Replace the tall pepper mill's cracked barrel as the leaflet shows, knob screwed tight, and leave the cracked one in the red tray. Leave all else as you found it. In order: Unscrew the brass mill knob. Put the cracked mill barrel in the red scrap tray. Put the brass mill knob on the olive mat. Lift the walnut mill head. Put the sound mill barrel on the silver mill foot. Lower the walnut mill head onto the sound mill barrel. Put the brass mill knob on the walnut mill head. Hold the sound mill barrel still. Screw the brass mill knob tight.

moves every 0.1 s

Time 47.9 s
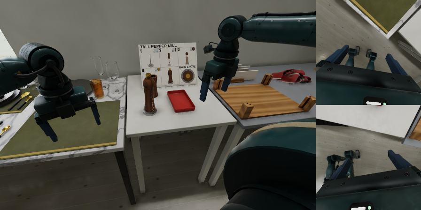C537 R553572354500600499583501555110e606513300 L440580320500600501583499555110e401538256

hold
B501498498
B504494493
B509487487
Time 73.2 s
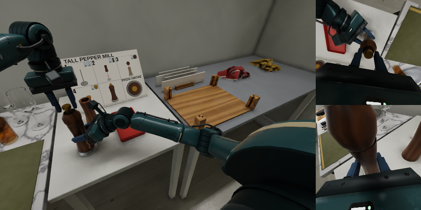C537 R423605342410544503503500600045e545593324 L427571343500600500407500462034e413531270

L500500500499558500500
L500500500500558500500
L500500500500558499500
L500500500500558499500
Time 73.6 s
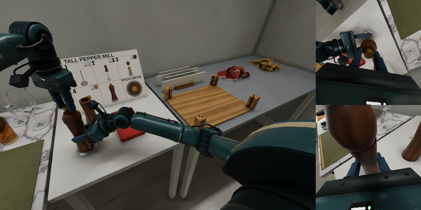C537 R423605342410544503503500600045e545593324 L427571343500600500410500544034e414530270

L500500500500558500500
L500500500500558500500
L500500500500557500500
L500500500500558499500
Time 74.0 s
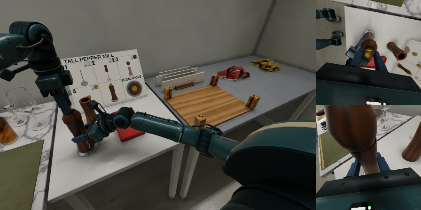C537 R423605342410544503503500600045e545593324 L427571343500600500472500596034e413530270

L499500500500558499500
L500501500499558500500
L500501500499558500500
L501500500500558500500
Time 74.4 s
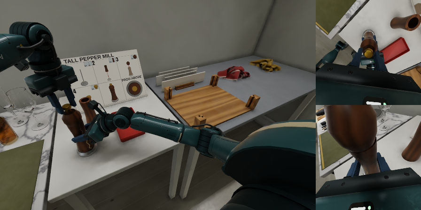C537 R423605342410544503503500600045e545593324 L427571343500600500552500585034e414531271

L500499500500558499500
L500500500500557500500
L500500500500554500500
L500500500500535500500
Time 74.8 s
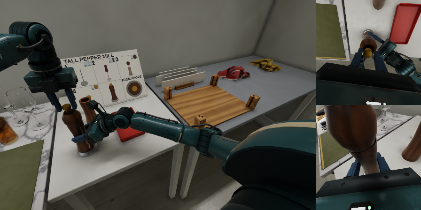C537 R423605342410544503503500600045e545593324 L427571343500600500598500520034e413531270

hold
L500500500499502500500
hold
L500500500500500500500
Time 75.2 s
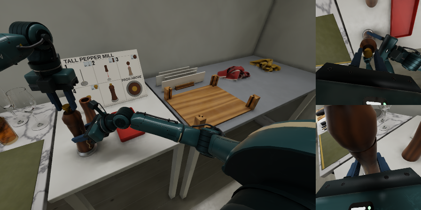C537 R423605342410544503503500600045e545593324 L427571343500600500600500508034e414530271

hold
hold
L500500500500486500466
L500500500500470500500
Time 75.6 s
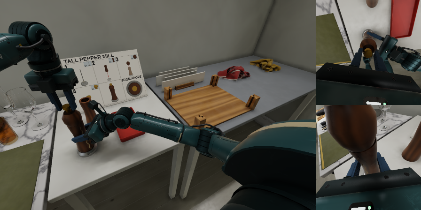C537 R423605342410544503503500600045e545593324 L427571343500600500600500510034e414530270

L500500500500456500500
L500500500500448501500
L500500500500443501500
L500500500500443501500
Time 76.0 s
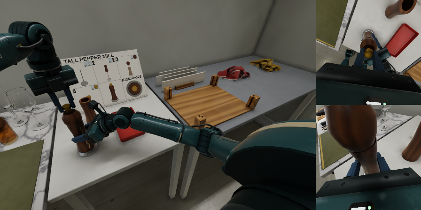C537 R423605342410544503503500600045e545593324 L427571343500600500565500576024e414530270

L500500500500443501500
L500500500500442501500
L500500499500442500500
L500500499500442500500
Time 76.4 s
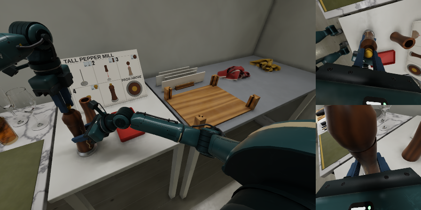C537 R423605342410544503503500600045e545593324 L427571343500600500488500599024e413530270

L500500499500442500500
L500500500500443500500
L500500500499443500500
L500500499499442501500e502503501
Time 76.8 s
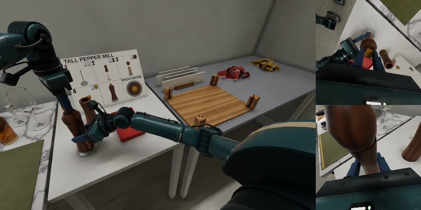C537 R423605342410544503503500600045e545593324 L427571343500600501425500566024e413530270

L501500499500442501500
L500500499500442500500
L500501499500442500500
L500501499500442500500
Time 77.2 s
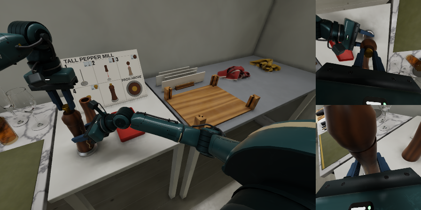C537 R423604342410544503503500600045e545593324 L427571343500600501401500488024e413531270

L501501499499442501500
L500501500499442501500
L500501499499443501500
L500501499499443500500
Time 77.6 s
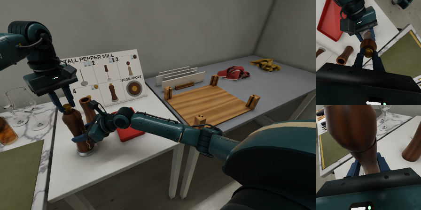C537 R423604342410543503503500600045e545593324 L427571343500600501451501413024e413531270

L501501499499442500500
L501500499499442501500
L501500499499442501500
L501501499499442500500
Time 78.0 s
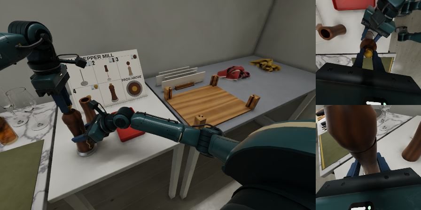C537 R423605342410544503503500600045e545593324 L427571343500600501531501405024e413530270

L501501499500442500500
L501501500500446500500
L501501500499465499500
L500501500499486499500
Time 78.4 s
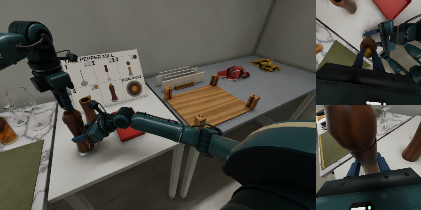C537 R423605342410544503503500600045e545593324 L427571343500600500586500448024e414530270

hold
hold
L501500500500515500510
L501500500500530500500
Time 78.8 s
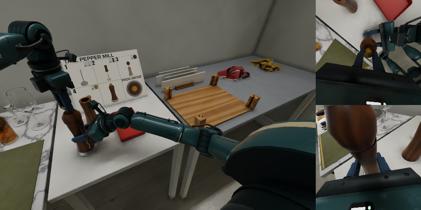C537 R423605342410544503503500600045e545593324 L427571343500600500583500444028e413530270

L501500500499544499500
L500500500499552499500
L500500500500556500500
L499500500500558500500
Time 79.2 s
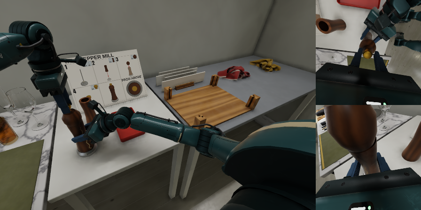C537 R423605342410544503503500600045e545593324 L428571343500600500537500407034e414530270

L499500500500558500500
L500500501500558499500
L500500501500558499500
L500500500500558500500
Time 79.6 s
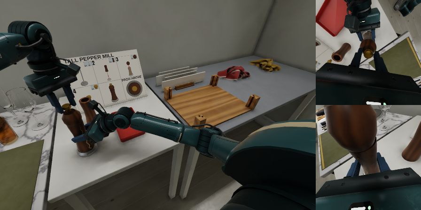C537 R423605342410544503503500600045e545593324 L427571343500600500446500416034e414530270

L500500500500558500500
L500500500500557500500
L501500500500558500500
L500500500500558500500
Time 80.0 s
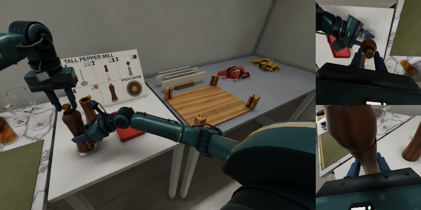C537 R423605342410544503503500600045e545593324 L427571343500600500401500483034e414530270

L499500500500557500500
L500500500499557500500
L500500500499558499500
L501500500500558499500
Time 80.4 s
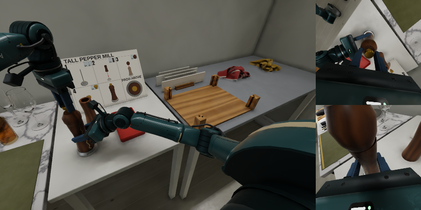C537 R423605342410544503503500600045e545593324 L427571343500600500421500561034e414530271

L500500500500558499500
L500501500500558500500
L500501501500559500500
L500500500500559500500
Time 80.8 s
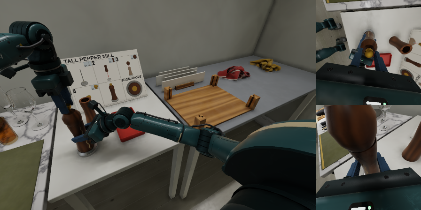C537 R423605342410544503503500600045e545593324 L427571343500600500493500600034e414530270

L500500500499557500500
L500500500499558500500
L500500500500558499500
L500500500500558499500
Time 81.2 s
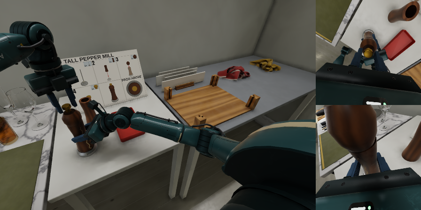C537 R423605342410544503503500600045e545593324 L427571343500600500569500572034e414530270

L500500500500558500500
L500500500500554500500
L499500500500534500500
L500500500499514500500
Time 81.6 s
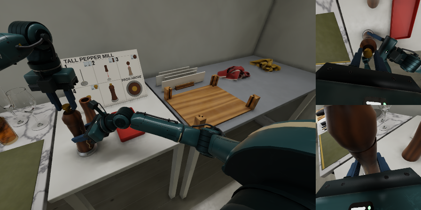C537 R423605342410544503503500600045e545593324 L427571343500600500599500510034e413530270

hold
L501500500500500500500
L499500500
hold
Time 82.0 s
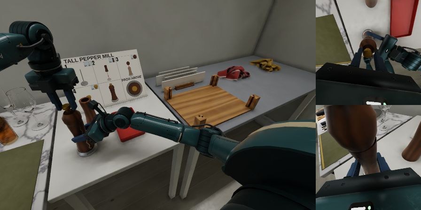C537 R423605342410544503503500600045e545593324 L427571343500600500600500508034e414530270

hold
hold
L500500500500486500466
L500500500500470500500
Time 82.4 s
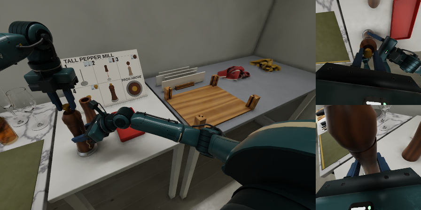C537 R423605342410544503503500600045e545593324 L427571343500600500598500521026e414530270

L500500500500456500500
L501500500500448500500
L501500500500443501500
L501500500500443501500
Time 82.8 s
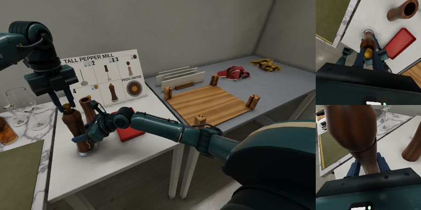C537 R423605342410544503503500600045e545593324 L427571343500600500565500576024e414530271

L500500500500443500500
L500500500500442500500
L500500500500442500500
L501500500500442501500
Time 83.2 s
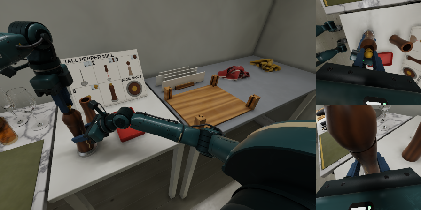C537 R423605342410544503503500600045e545593324 L427571343500600500478500597024e414530270

L500500500500442501500
L501500500500442500500
L500500499500442500500e500503502
L500499499500443500500
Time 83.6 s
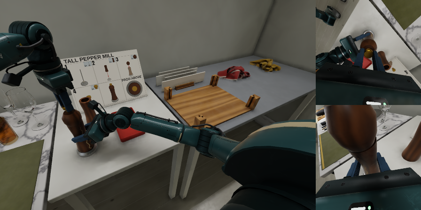C537 R423605342410544503503500600045e545593324 L427571343500600500413500549024e414530270

L500499500500442500500
L500499500500441500500
L501499499500442500500
L501499499500443500500
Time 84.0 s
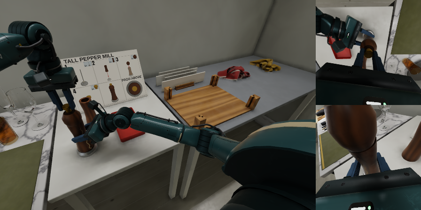C537 R423605342410544503503500600045e545593324 L427571343500600501405500468024e413531270

L500499500500443500500
L500499500499442500500
L501499500500442500500
L501499500500442501500
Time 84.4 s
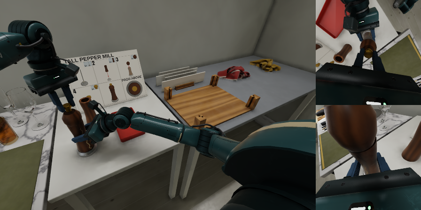C537 R423605342410544503503500600045e545593324 L427571343500600501460500408024e414530271

L500499500500442501500
L500499500500442500500
L500499499500443500500
L500499499500442500500
